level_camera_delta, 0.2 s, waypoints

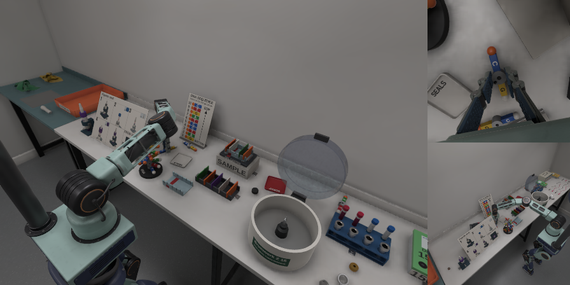R -264 842 1108, 0 100 0, -56 0 83, 28. Base. Camera 1687, 1 58 81, 100 -2 0

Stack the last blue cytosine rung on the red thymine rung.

R501488499500500500491 B500500500
